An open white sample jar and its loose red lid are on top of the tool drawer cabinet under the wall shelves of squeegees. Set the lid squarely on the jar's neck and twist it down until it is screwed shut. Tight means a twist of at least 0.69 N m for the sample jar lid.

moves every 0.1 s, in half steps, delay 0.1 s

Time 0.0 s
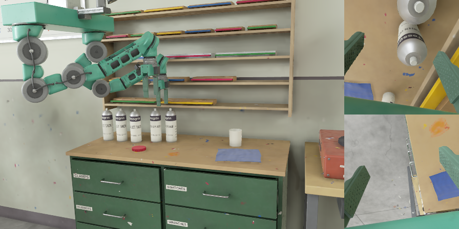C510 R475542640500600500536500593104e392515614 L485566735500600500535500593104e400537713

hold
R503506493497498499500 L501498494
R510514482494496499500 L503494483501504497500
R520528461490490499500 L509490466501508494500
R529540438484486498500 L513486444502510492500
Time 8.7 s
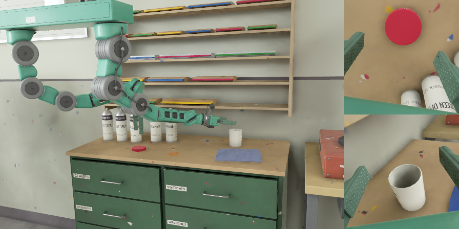C510 R581589702594516531531500405104e458550619 L451600697500600500464500593104e366549659

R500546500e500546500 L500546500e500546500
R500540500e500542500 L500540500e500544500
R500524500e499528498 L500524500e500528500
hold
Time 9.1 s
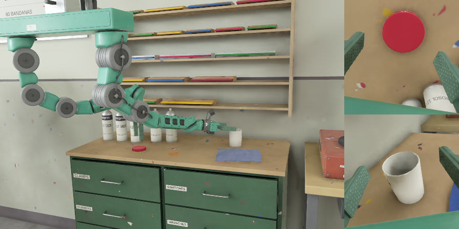C510 R581598702594516531531500405104e458558619 L451608697500600500464500593104e366557659

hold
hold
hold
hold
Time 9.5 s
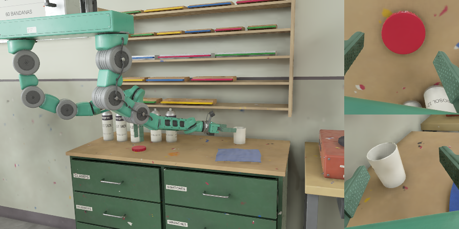C510 R581598702594516531531500405104e458558619 L451609697500600500464500593104e366557659

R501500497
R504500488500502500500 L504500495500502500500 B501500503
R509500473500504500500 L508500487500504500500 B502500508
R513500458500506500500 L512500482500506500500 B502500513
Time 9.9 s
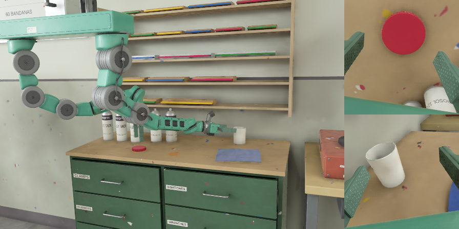C510 R581598701594516531531500405104e457559619 L452609697500600500464500593104e366557659

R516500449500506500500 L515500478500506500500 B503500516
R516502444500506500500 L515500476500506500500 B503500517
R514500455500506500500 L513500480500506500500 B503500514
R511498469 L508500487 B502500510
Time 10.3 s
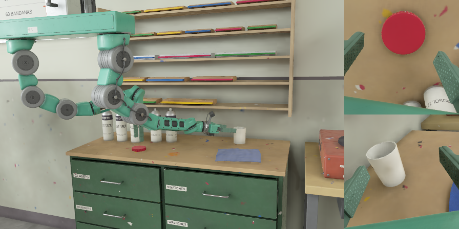C510 R581598702594516531531501405104e456559620 L451608697500600500464500593104e366556658

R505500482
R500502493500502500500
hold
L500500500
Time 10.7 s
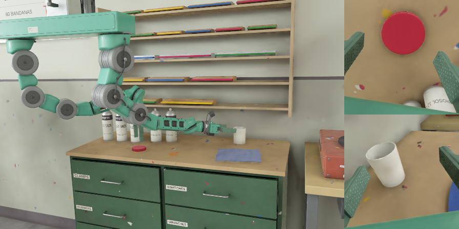C510 R581598701594516530531501405104e456559620 L451609697500600500464500593104e366556658

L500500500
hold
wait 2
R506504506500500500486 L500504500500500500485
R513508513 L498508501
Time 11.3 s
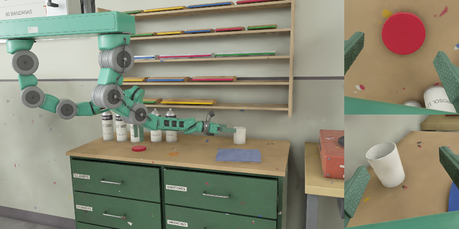C510 R582599701594516530531501405104e456559621 L451609697500600500464500593104e366556658

R521514525499498498500 L498516501
R525518534 L498522501
R529522541500498500500 L498526501
R530524542500498500500 L499526503
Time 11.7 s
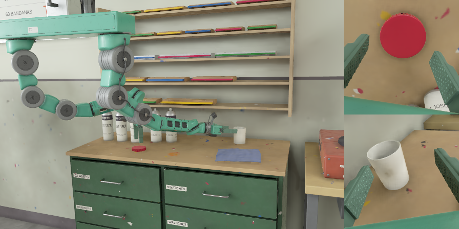C510 R586602708594516531532500405090e462560627 L451613697500600500464500593089e365558657

R533524543500496500500 L499526503
R534526540 L498526501
R535524535501496502500 L498528501
R536524529 L500524500
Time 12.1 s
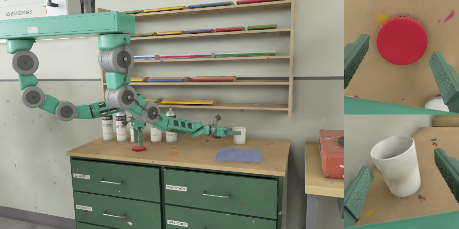C510 R593607716593515533534500406090e471560635 L451618698500600500464500593089e365559657

R536522522498498501500 L500522500
R534520519498498501500 L499522498
R527518516 L500518500
R521518510 L500514500
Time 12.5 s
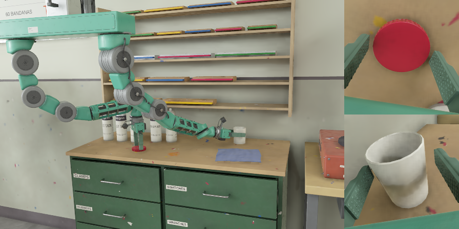C510 R600611720592516535535500406090e479557641 L451622697500600500464500593089e365560657

R513514506 L500510500
R509508503
L500502500
hold
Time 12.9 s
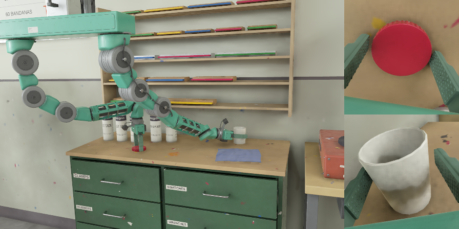C510 R602613721592516535535500406090e483555644 L451624698500600500464500593089e365560657

hold
R500500500500500500471 L500500500500500500480
R500500500
hold
hold
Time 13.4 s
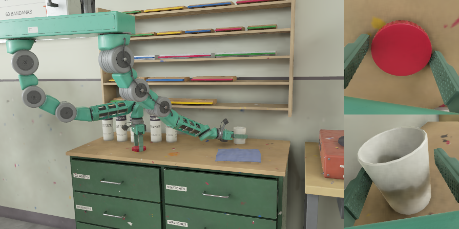C510 R602613721592516535535500406084e483555644 L451624698500600500464500593089e365560657

hold
hold
hold
hold
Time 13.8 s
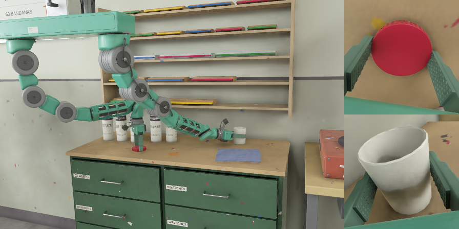C510 R602613721592516535535500406068e483555644 L451624698500600500464500593078e365560657

R500500500500500500492
hold
R500500500500500500504
hold
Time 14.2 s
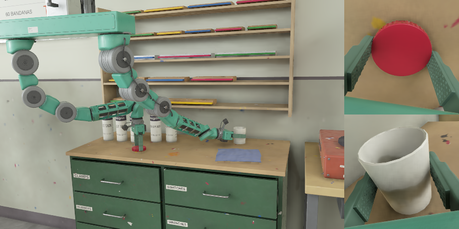C510 R602613721592516535535500406067e483555644 L451624698500600500464500593078e365560657

hold
hold
hold
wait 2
R500496500 L500492500
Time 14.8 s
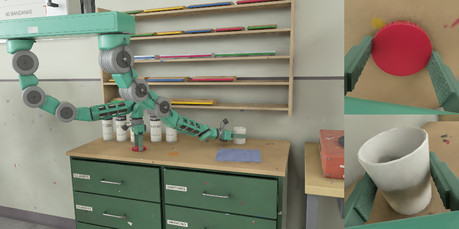C510 R602613721592516535535500406067e483555644 L451624698500600500464500593078e365560657

R497492499 L502482499
R487488494500498500500 L506466498
R471488488 L512456497
R445492474500496500500e435546445 L519450497
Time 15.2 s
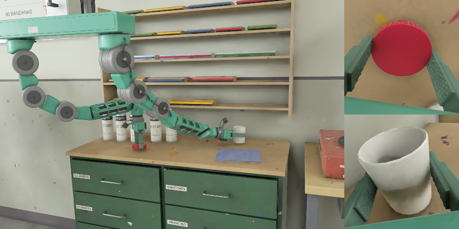C510 R600611720592516535536500407067e479557641 L452618697501600500464500593078e366559658

R423496467502494499500e419550431 L526448495e514486503
R408500458501492497500 L532446498
R402498452501492497500 L537448497
R398498447499492498500 L540446500
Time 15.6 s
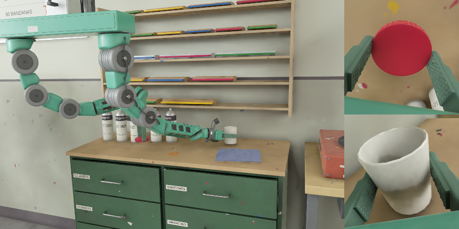C510 R582611712590516540540500408067e461566626 L458607697500600500464500593078e372554659

R400498446500492500500 L541448497
R397500445500492500500 L541448497
R398500447502492499500 L542450499
R398500447502492499500 L544450498
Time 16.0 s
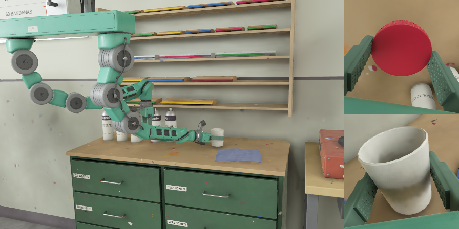C510 R562610701588517545545500411067e444568609 L466597696500600500464500593078e379547661

R398500447502492499500 L546452496
R400500451501492497500 L548456493
R400502453499492498500 L548462490
R399502456500492500500 L552472485
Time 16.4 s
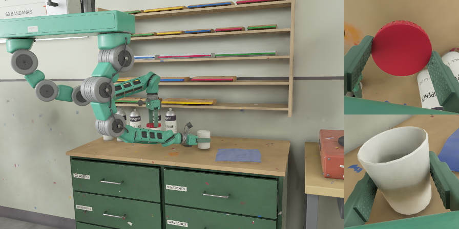C510 R541611691585516549550500413067e430566593 L476588695500600500464500593078e388538662

R403500461502492499500 L551484479
R404502467502492499500 L547502474
R404502474502492499500e480486422 L542516473e529466493
R406502480500492500500e497490423 L533528474e523474492
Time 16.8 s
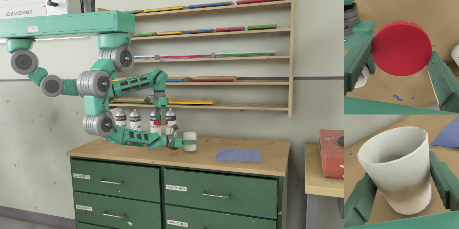C510 R522610684583516554554500416067e423561578 L485588690500600500464500593078e395531662

R407502487500492500500 L525530476e518488491
R413502495500492500500 L518532481e513498494
R420502505502492499500e526488471 L515532483e510500493
R429504513502492499500 L512530485e508500495
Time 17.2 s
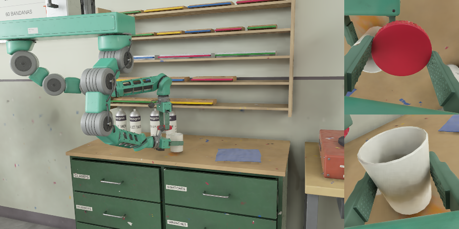C510 R505610683580516558559500419067e428558566 L489594686500600500464500593078e398529660

R439510516499494498500 L508526487e507502496
R456510517499496498500e532500498 L504522492e505502497
R471510514500496500500 L504518495e503502498
R486508507 L502514496e504500499
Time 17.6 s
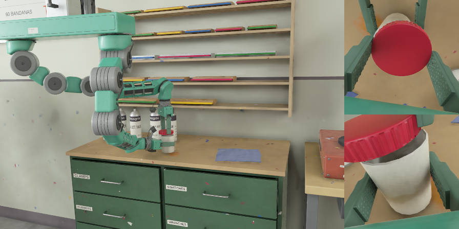C510 R495612686578516561562500421067e437558564 L490599684500600500464500593078e399529659

R495508503 L501508497e502500499
R500504500 Le502500499
hold
hold
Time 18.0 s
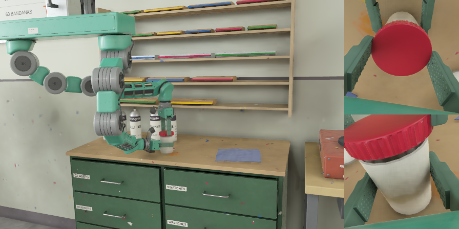C510 R494613686577516561562500422067e437558564 L490600683500600500464500593078e399529659

hold
L500504500
L500508500
L499512498
L499514498
L500514500
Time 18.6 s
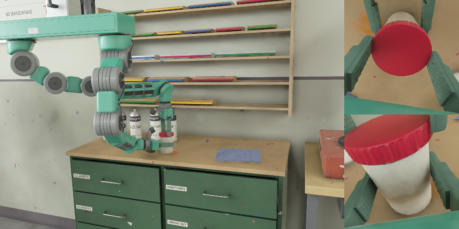C510 R494613686577516561562500422067e437558564 L490602683500600500464500593078e399529659

L500512500
L500508500
L500508500500502500500
L501504502500514500500
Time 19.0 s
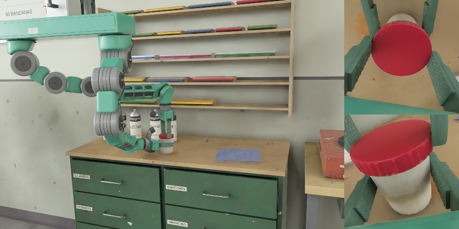C510 R494613686578516561562500421067e437559565 L490604683500600500464500593078e399529659

L499504503500530500500
L498504501500550500500
L498504501500568500500
L498504501500588500500
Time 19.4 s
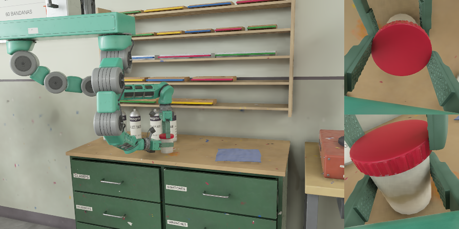C510 R495613687578516561562500421067e437559565 L490604683500600500488500599078e400528659

L498504501500602500500
L498504501500612500500e501498497
L498504501500616500500
L498504501502616499500
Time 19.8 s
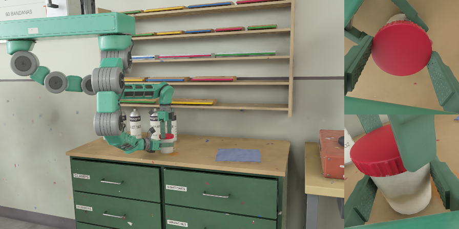C510 R495613687578516561562500421067e437559564 L490604683500600499555500584078e400527659

L498504501502616499500e499504498
L500504500500618500500
L500504500500618500500
Re500496500 L500504500502616499500e499508498
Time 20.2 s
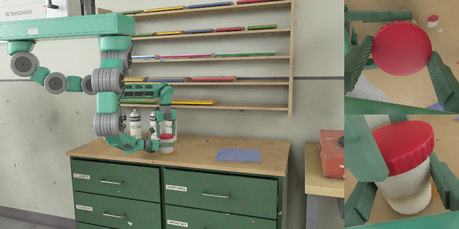C510 R495613686578516561562500421067e437559564 L490604683500600499598500519078e400526660

L500504500502616499500
L500504500500616500500
L498504501500618500500
L498504501502618499500
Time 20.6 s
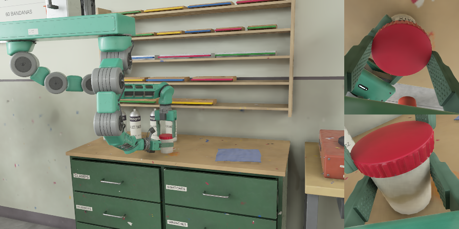C510 R495613686578516561562500421067e437559564 L490604683500600500582500443078e401525660

L498504501500616500500
L500504500500616500500
L500504500500614500500
L498504501499616498500
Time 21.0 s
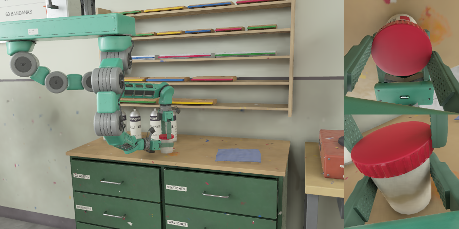C510 R495613687578516561562500422067e437559564 L491604683499600500515500401078e401522660

L498504501499616498500
L498504501500610500500
L498504501500602500500
L498504501500588500500
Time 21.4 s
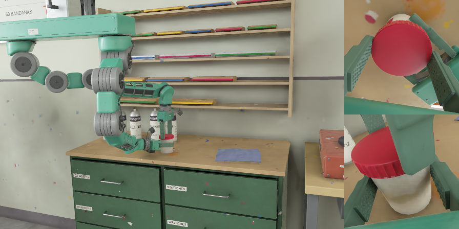C510 R494613687578516561562500422067e437559564 L490604683500600500442500418078e402519660

L498504501500574500500
L498504501500560500500
L498504501500546500500
L498504501500534500500
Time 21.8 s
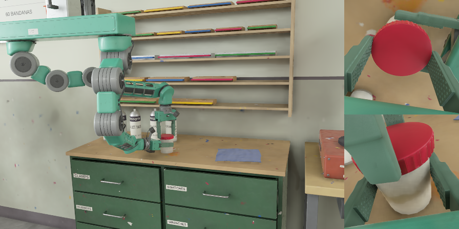C510 R495613686578516560561500421067e438559565 L490605683500600500411500454078e402518660

L498504501500524500500
L498504501500518500500
L498504501500514500500
hold
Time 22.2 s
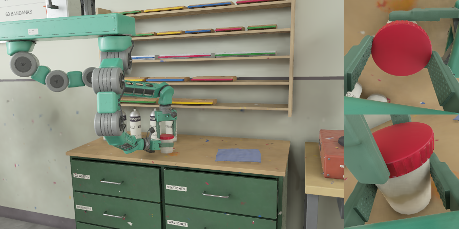C510 R495613686579516559560500420067e438559565 L491605683500600500406500466078e402518660

hold
hold
L500500500500500500500
hold
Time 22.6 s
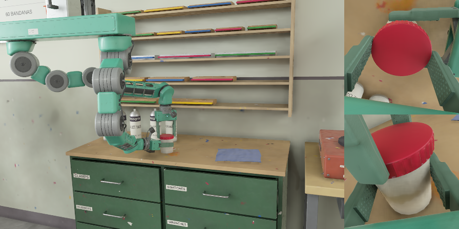C510 R495613686579516559560500420067e438559565 L491605683500600500406500467078e402518660

hold
hold
L500500500500502500513
hold
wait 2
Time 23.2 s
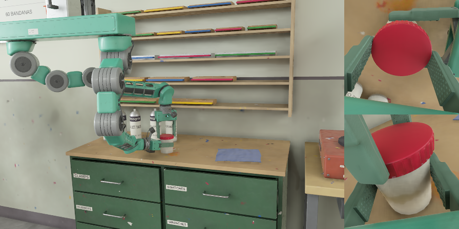C510 R495613686578516560561500421067e438559564 L491605683500600500406500466079e402518660

hold
hold
L500496500500502500500
L498488501500506500500
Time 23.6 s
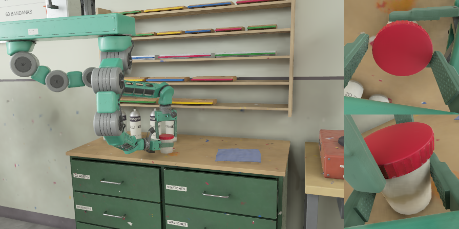C510 R494613686577516561562500422067e437559564 L491605683500600500406500467091e402518660

L498474501500506500500e493506500
R500496500 L499460503e490508499
R506492501 L501448504e490508499
R519486504500502500500 L500442507e494504502
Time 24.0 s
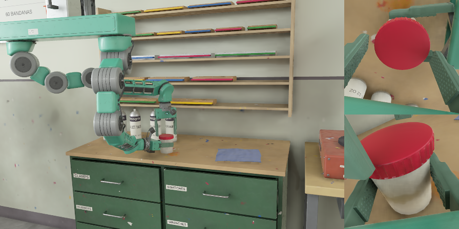C510 R494613686577516561562500422067e437559564 L490599683500600500405500470091e400519659

R538486506500504500500 L499444510e495504503
R562492510500506500500e479504509 L500448514e500500507
R581496514500506500500e474506522 L500450522e502498511
R591498519500506500500e471506533 L501454528e504494514
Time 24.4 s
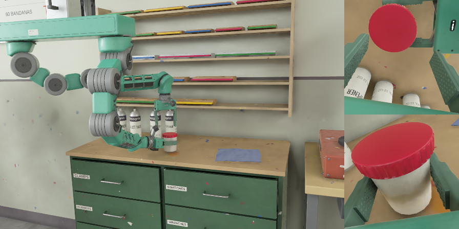C510 R503611687579516559560500420067e430560569 L490588686500600500405500470091e399520660

R594500522500508500500e479508538 L501460531e505494516
R594502522500508500500e491510542 L501468531e508492516
R593500525502508499500e499510542 L503472529e507492514
R593500525500508500500 L501482523
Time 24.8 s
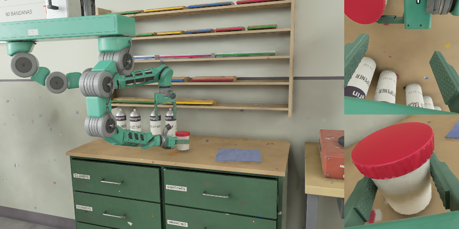C510 R522611692582516555556500417067e427564583 L491580692500600500405500470091e401518663

R591500526500510500500 L500488514
R590500527500508500500 L500496507
R588500528500508500500
R586500529500508500500
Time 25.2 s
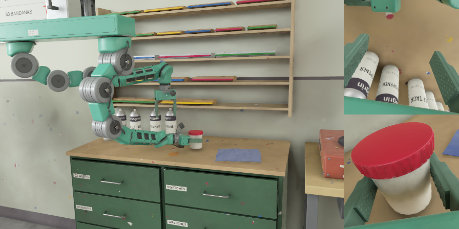C510 R540611697585515550551500414067e433569596 L491578695500600500405500470091e401517665

R586498529500508500500
R586500529498508501500
R586500529498508501500
R589500530501508502500
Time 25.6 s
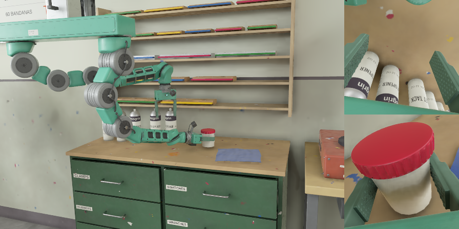C510 R558611703588516546546500411067e444570609 L491578694500600500405500470091e401517665

R591500529501508502500
R592500531500508500500
R592500531500508500500
R591500529500508500500
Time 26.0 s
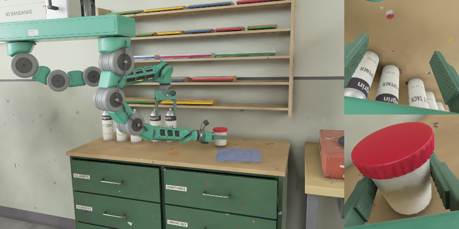C510 R576611709590515541541500409067e457570622 L491578694500600500405500470091e401517665

R587500527498508501500
R580506524498506501500
R566508521501506502500
R548512514
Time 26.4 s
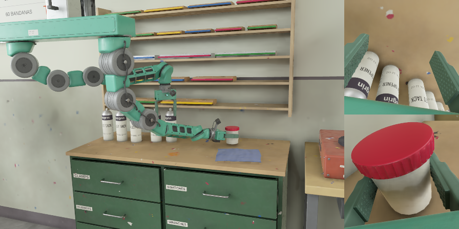C510 R594611714592516536537500407067e471566633 L491578695500600500405500470091e401517665

R527510509 L499500498
R511510502
R503508501
hold
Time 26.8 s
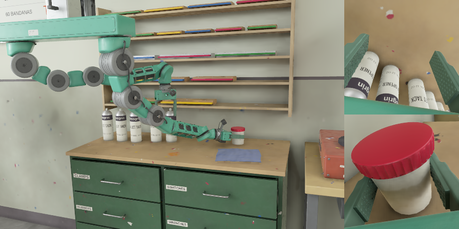C510 R599613715592516535536500407067e475564636 L491578694500600500405500470091e401517664

hold
hold
R497500499500500500517
hold
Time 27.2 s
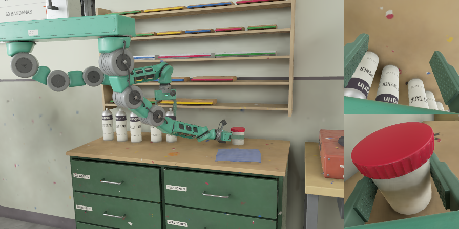C510 R599613715592516535536500407067e475565636 L491578694500600500405500470091e401517664

hold
hold
hold
hold
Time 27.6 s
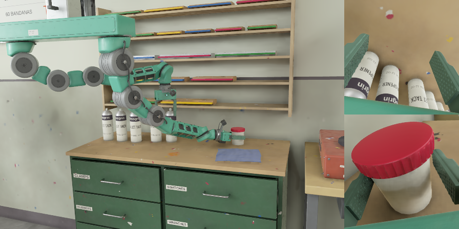C510 R599613715592516535536500407084e475565636 L491578694500600500405500470091e401517664

hold
R491498497
R480496492
R459494484
R441492476
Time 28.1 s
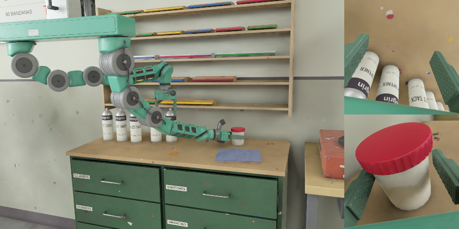C510 R595612714592516535536501407084e471566633 L491578694500600500405500470091e401517664

R429484472
R424480471
R428476473499500498500
R436474475
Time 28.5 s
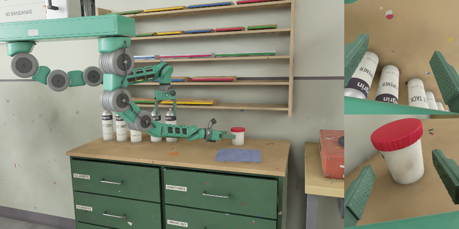C510 R580609708592516535536500407084e458568623 L491578694500600500405500470091e401517664

R452478481
R467482486
R483490492
hold
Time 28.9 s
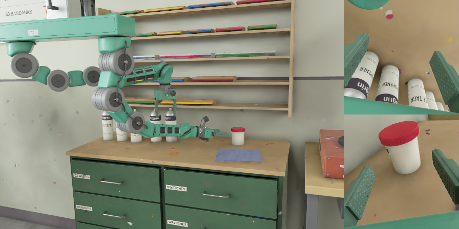C510 R572605705592516535535500407084e451568617 L491578694500600500405500470091e401517664

hold
R501498502
hold
hold
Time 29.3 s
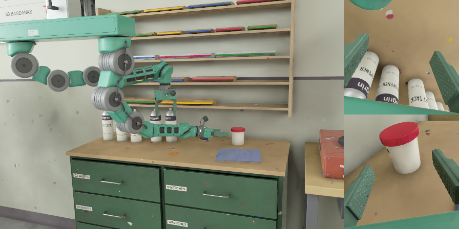C510 R572605705592516535535500407084e451568617 L491578694500600500405500470091e401517664

hold
hold
hold
hold
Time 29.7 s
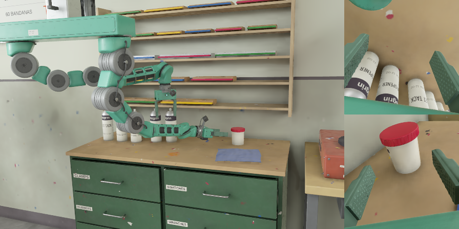C510 R572605705592516535535500407084e451568617 L491578694500600500405500470091e401517664

hold
